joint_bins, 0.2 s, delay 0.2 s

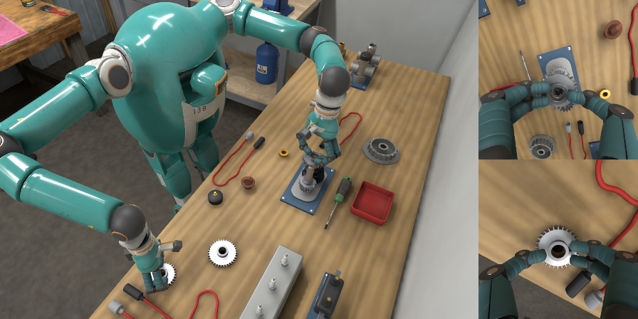R joints 32 93 -40 106 89 -65 66, 387 -458 17, 12 5 -99, 75 -66 5, 31, tips 0 -25 129, 12 23 131, -12 24 131. L joints 90 30 -57 72 -96 95 -131, 532 10 154, 3 -13 -99, -98 18 -5, 23, tips 0 20 129, 12 -19 131, -12 -19 131. Torso joints 482. Base. Camera 753 -599 818, -42 53 -74, 78 63 0

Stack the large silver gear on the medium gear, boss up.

128 128 128 128 128 128 128 63 128 128 128 128 128 128 128 128 128 125 128 126 129 126 125 128 16 128 128 128 128 128 128 128 128 128 128 128 128 128
